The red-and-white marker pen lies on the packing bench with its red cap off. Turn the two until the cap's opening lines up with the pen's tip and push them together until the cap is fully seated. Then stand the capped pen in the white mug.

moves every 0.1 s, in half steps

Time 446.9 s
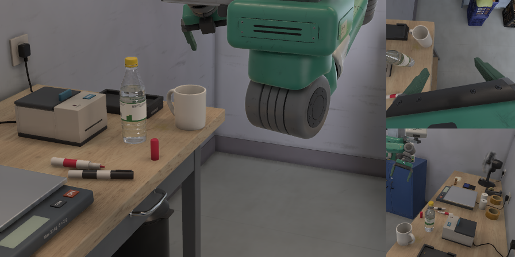C522 R516600641526581553596482481110e585562591

hold
R496502500500502502500
R492506499499504506494
R480514498500510516500
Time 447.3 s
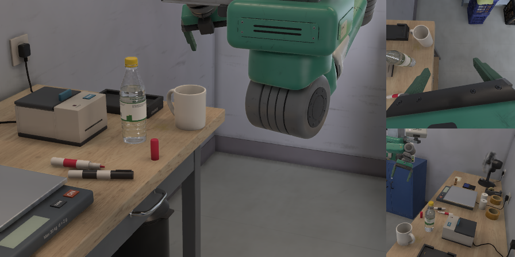C522 R514601640524582552597485479104e584562592

R470524494501518526492
R457532493498524534500
R445540491497532544490
R433548488494540552500e489556525
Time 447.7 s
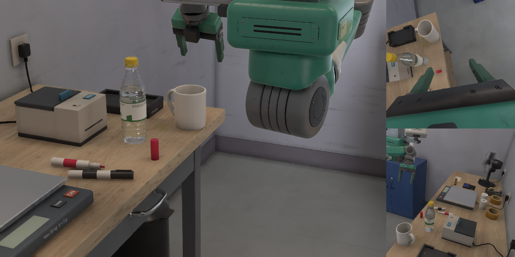C522 R504609639510588547590512459086e582570596

R425556487489544557491e487564525
R419556486487546559500
R419556486483550560490
R421556486479550558500
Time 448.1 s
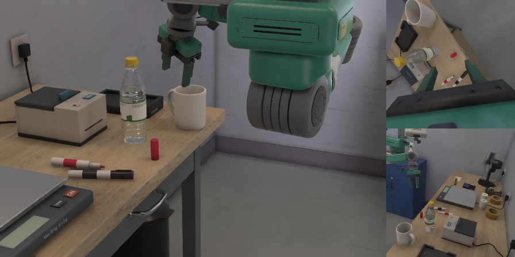C522 R487621636486592538558538428067e579586601

R421554486475548555490
R419554486471548555500e481586508
R419554486467550552491
R421552486464548550500
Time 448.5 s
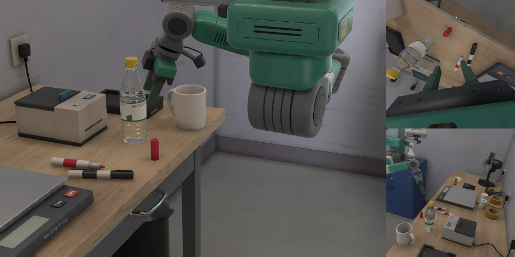C522 R469633633462589527512533406048e574604603

R421552486462546550493
R423556491462540544500
R424560495465534538500e465582486
R430562499475524527500
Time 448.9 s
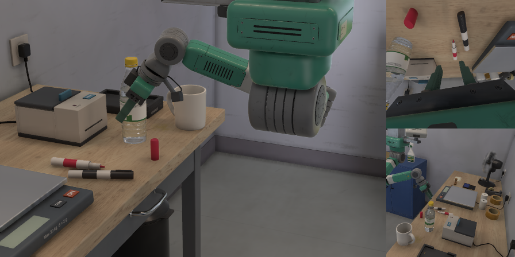C522 R453645631443580517478505403041e567624601

R441564507486514514500
R457552509495506505500
R471536507
R487518504500500500500
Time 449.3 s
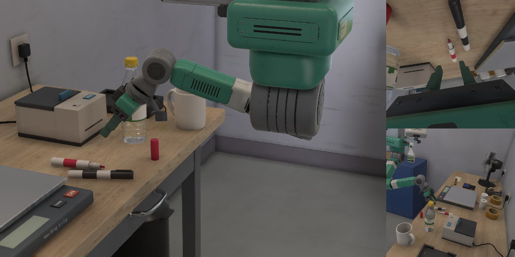C522 R444655632440578516474500404041e560632600

hold
R500502502
hold
hold
R500500502
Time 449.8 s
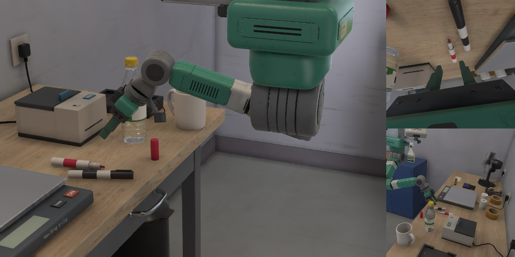C522 R444655632440578516474500403041e559633600

R494508503
R484520502
R475532503
R469538504
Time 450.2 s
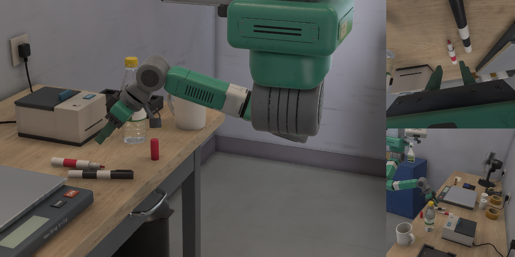C522 R440660633440578516474500403041e557634600

R467544506e476510499
R467544506
R469542506502500502500
R467542506
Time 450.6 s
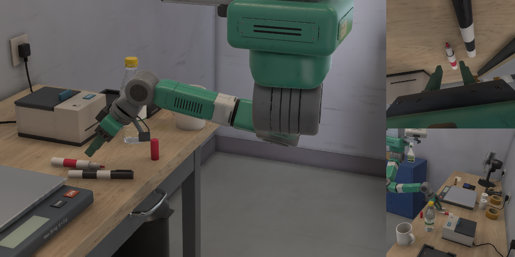C522 R433670634439578516474500403041e551637599

R469542506
R469540506
R473534505
R479526504
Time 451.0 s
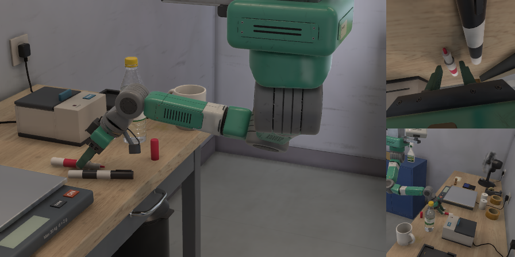C522 R426678636439578516474500403041e544640598

R490514503
R498504500
hold
R500500500500500500460
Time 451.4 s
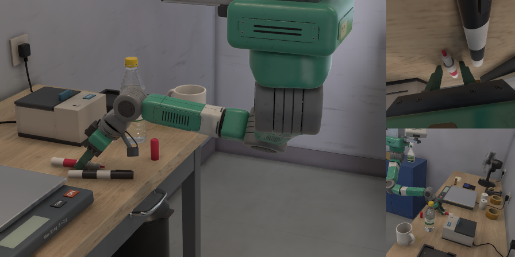C522 R426679636439578516474500403040e543640598

hold
hold
hold
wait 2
R504486499
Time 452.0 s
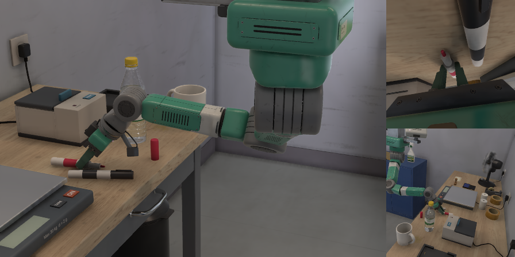C522 R426679636439578516474500403021e543640598

R510470497e511484509
R518450498502498498500e518474514
R523434497508492497500e522468515
R524440501519482494500e527466513
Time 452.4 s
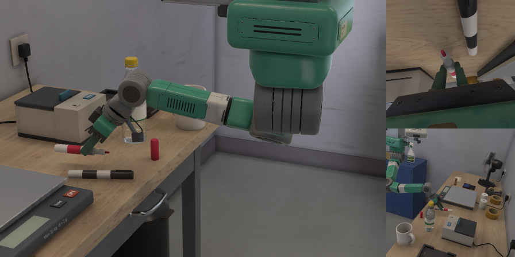C522 R430667635440578518478505403021e547636600

R526458505531470492500e529466514
R523476511544456489500
R524482515552448484500
R524486517557446481500
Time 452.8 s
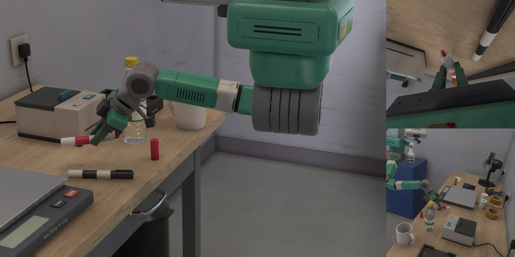C522 R435662638440576524513539409021e553628603

R524488515557448481500e529454512
R524488515557448479500
R526486515559446477500
R526486517557446475500
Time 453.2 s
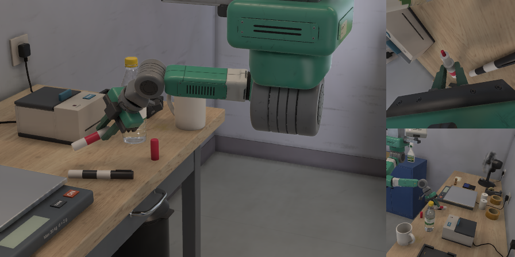C522 R440659641441573534552566446021e559618605

R526486517558446473500
R524486517558448471500
R524486515558448469500e517432506
R526484515556450467500
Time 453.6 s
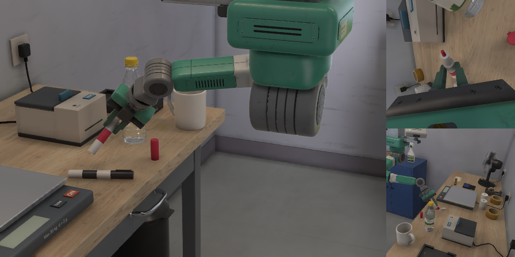C522 R446656645442570542578563501021e564606606

R526484517554450466500
R524486515554452466500
R524486515555452464500
R524488515553456464500
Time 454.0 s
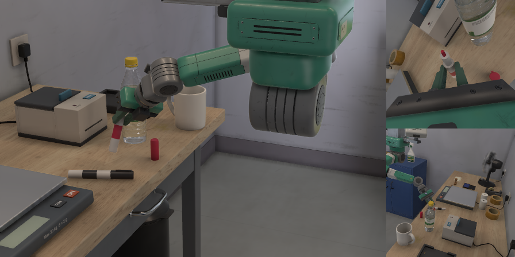C522 R451653648444566550581530551021e567592606

R520490515546462467500
R515508510535470474500
R511524507524480483500
R506532503513490492500
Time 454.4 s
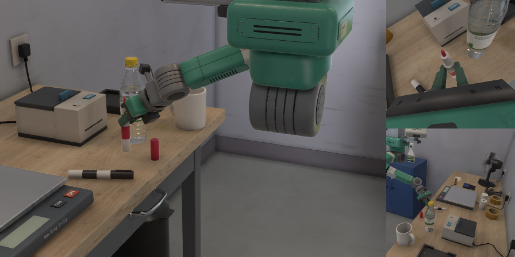C522 R455655650445563554571502570021e566585606

R502530500504496497500
R500518500
hold
R500502500
hold
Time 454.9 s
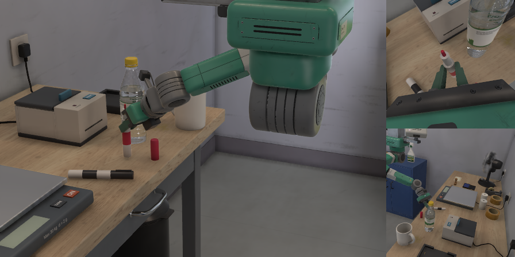C522 R455659650445563554571501571021e566588606

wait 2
R500502500
R500506500
R500508500
R500508500
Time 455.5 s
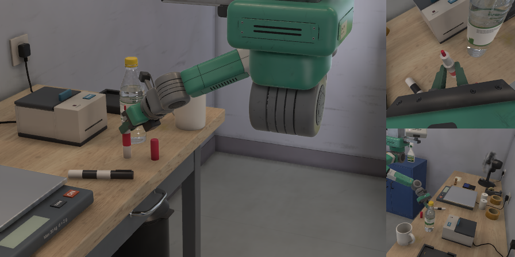C522 R455660650445563554571501571021e566589606

R500508500
R500508500
R500506500
R500500500
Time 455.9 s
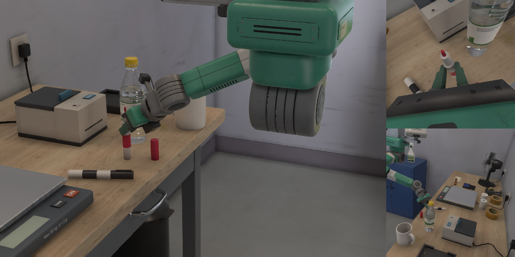C522 R455661650445563554571501571021e566590606

hold
hold
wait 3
R500500500500500498527
hold
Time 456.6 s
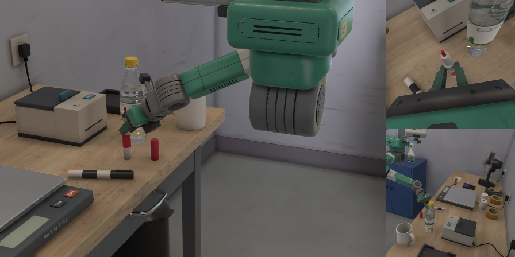C522 R455661650445563554571501571025e566590606

hold
hold
R502500496
R511500489
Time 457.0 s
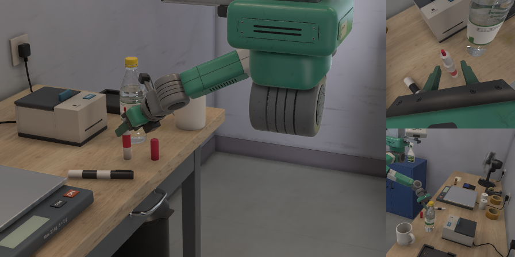C522 R455661650445564554571500571048e566590606

R523500479
R541500465
R553504464497500496500
R563510480491500491500
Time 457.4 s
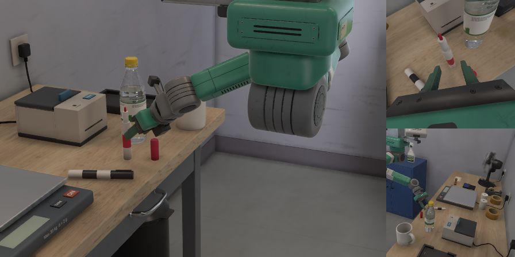C522 R463661643446565554571500571048e574588604

R561512497488500486500
R560514507484500482500
R549512510486500484500
R535508510489500489500
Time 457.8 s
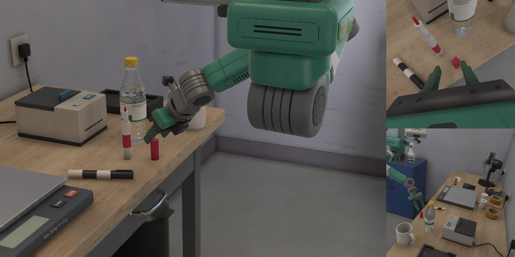C522 R475664644453575547571499571048e576576601

R521506507
R508502503498500498500
hold
hold
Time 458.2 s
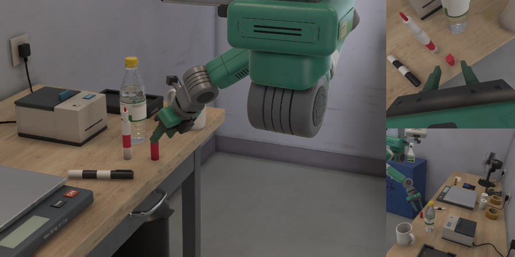C522 R478665645455577545571499571048e575573600

hold
hold
R493510505
R488520513
R481530520498500500500
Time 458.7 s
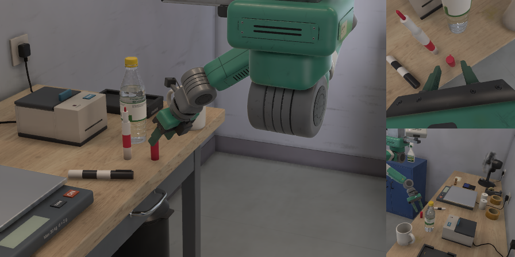C522 R477667646456577545571499571048e573575601

R477536521
R477534519
R486526514500502500500
R493514509
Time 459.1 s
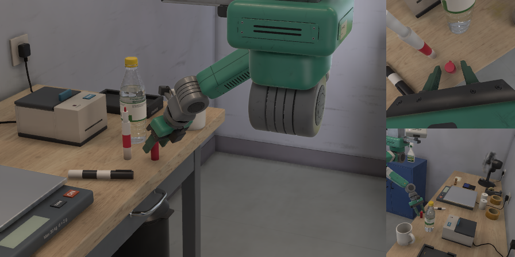C522 R472674650456578544571500571048e568581604

hold
hold
R502500498500500500460
R500500500500500500460
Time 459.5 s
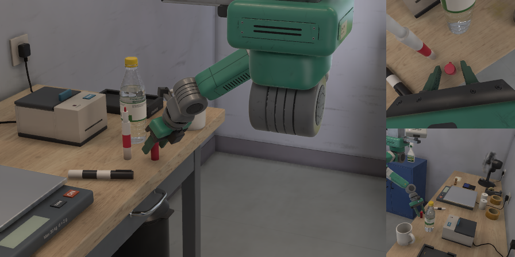C522 R472674651456578545571500570037e568581605

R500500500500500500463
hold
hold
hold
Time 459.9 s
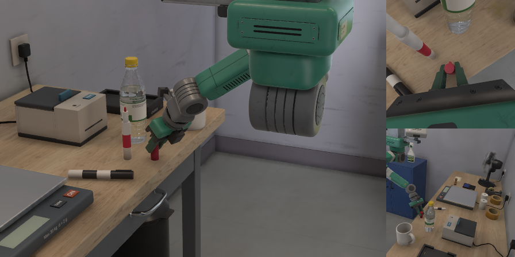C522 R472674651456578545571500570021e568581605

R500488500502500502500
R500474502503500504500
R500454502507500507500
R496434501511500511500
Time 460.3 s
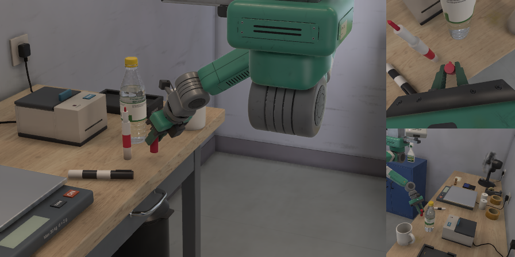C522 R472667651453574548571500570022e570579603

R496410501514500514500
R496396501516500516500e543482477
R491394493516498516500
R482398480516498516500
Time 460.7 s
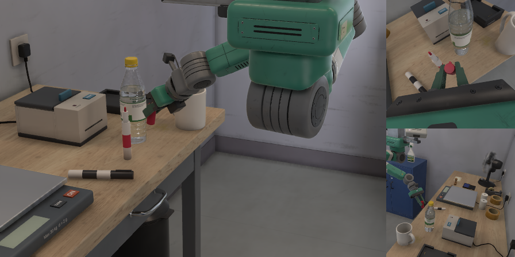C522 R470645650445563555571500571022e579574599

R472412466513500512500
R469436458507500507500
R472462462
R483482474
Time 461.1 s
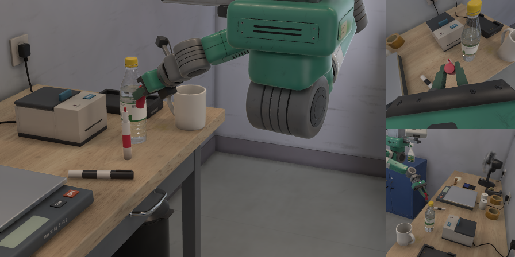C522 R465633642442557558571500570021e580570597

R490492487
hold
hold
hold
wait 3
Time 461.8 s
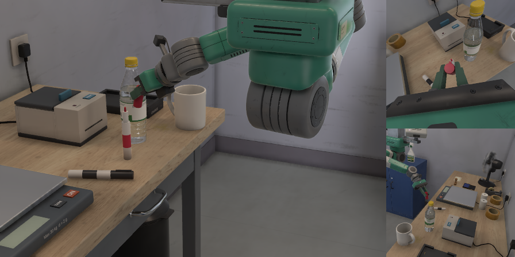C522 R464632641442558558571500571021e579570597

R491502509
R481502520500500502500
R470502531
R465504536
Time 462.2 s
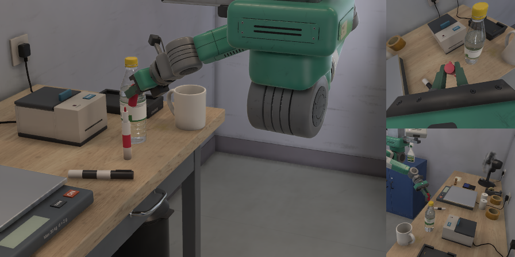C522 R459633646442557558571500571021e575571599

R468508530
R479512520
R491514509
R498514504
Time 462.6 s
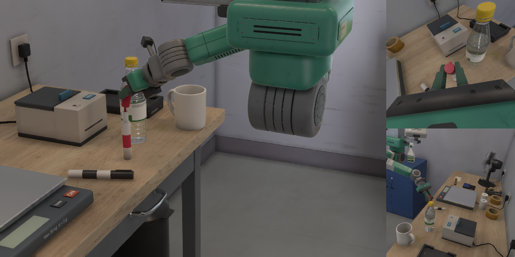C522 R455636650442557558571500571021e570573602

R500512500
R500512500
R500512500
R500510500
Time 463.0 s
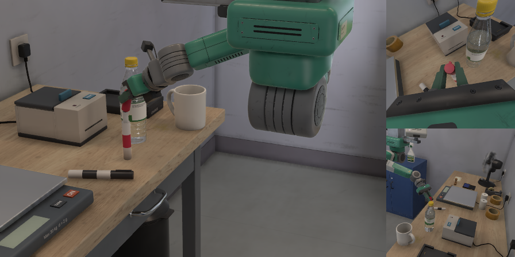C522 R455638650442557558571500571021e570576603

R500508500
R500506500
R498504502
R496504503
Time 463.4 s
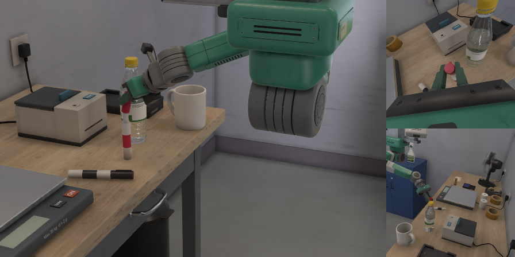C522 R455639650442557558571500571021e570577603

R496504503
R498504502
R498506504495500493500
R497508506488500486500
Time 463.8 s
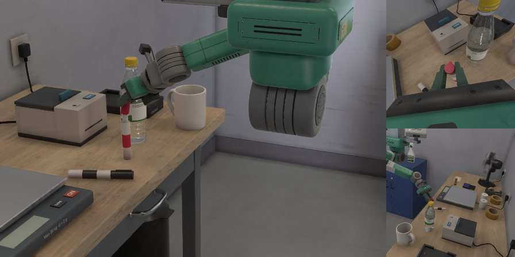C522 R454641651444560556571500571021e568576604

R497508506482500482500e460454499
R498510502480500481500e468472500
R498506500487500488500e480488502
hold
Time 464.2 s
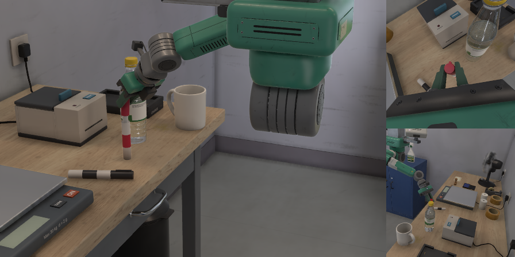C522 R454642651451572549571500571021e562569603

hold
hold
hold
R500508502495500493500e490502503
R500516502489500489500e483502504
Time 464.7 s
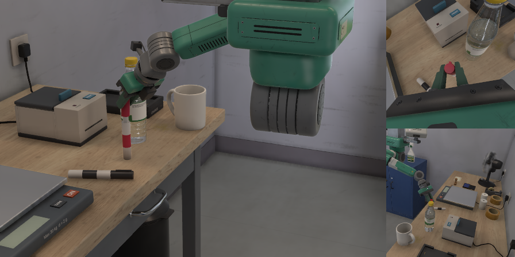C522 R454643651453574547571500571021e561569604

R498516500491500491500e487512506
R500516500e495522507
R500514500498500498500
R500512500
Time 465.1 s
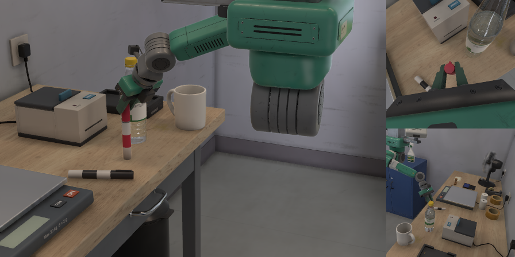C522 R454646651455577545571500571021e559572605

R498510500
R500512500
R502516500
R502518498
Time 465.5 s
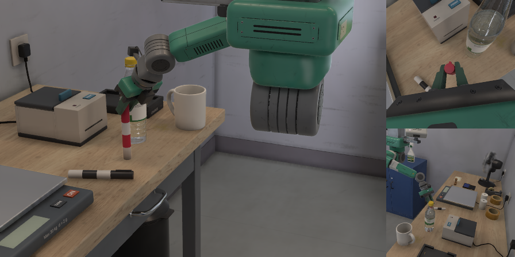C522 R453647652455577545571500571021e559573605

R502522498
R502526498
R502530498
R502532498
hold
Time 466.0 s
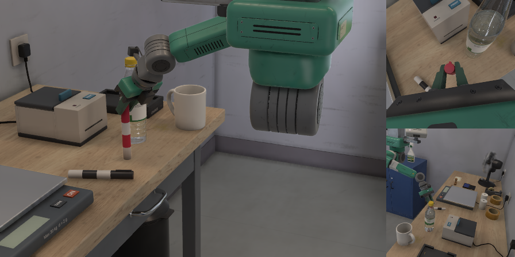C522 R453647652455577545571500571021e559573605

hold
R502520498
R502502498
R502468500
R500430502e507472491
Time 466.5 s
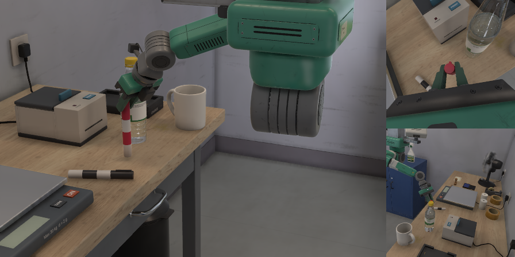C522 R454642651455577545571500571021e559571605

R498400502e517478490
R502394500e521492493
R511396509500504500500e519490492
R522402521500508500500e519496494
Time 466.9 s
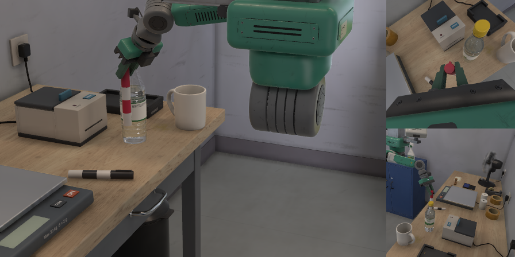C522 R455620653456578546572500569021e563568603

R542426539500516500500e521496493
R560452554500522500500e521492491
R574478568500526500500e524490489
R580494574500530500500e523496491
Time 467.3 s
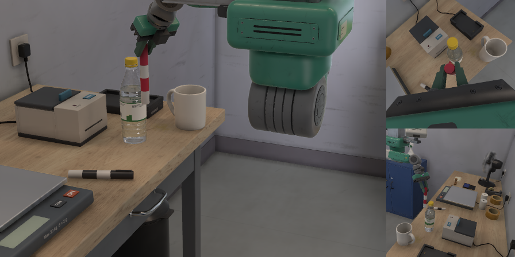C522 R469611665464578552583500556021e568566601

R577500582500530500500e515502496
R570502587502530500500e502506502
R561504594502528500500e487510508
R551504597502526498500e474514513
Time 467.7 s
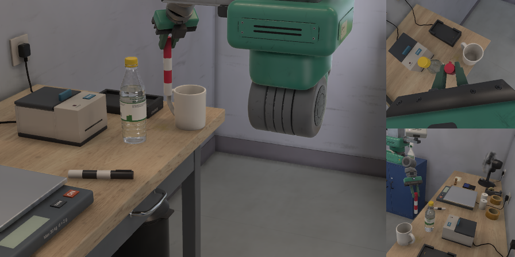C522 R483612684476578558593501537021e569568601

R539504591502522498500e466516516
R529504578502518500500e464514516
R517502555502512500500
R510500533502508500500
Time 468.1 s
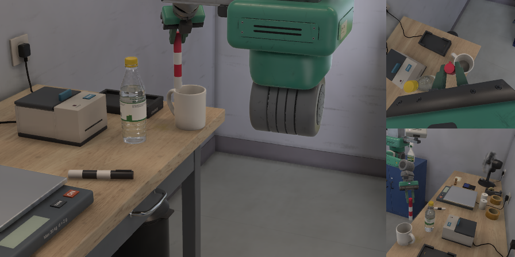C522 R489612699483577561596500526021e562571604

R504502517
hold
hold
hold
R507500509
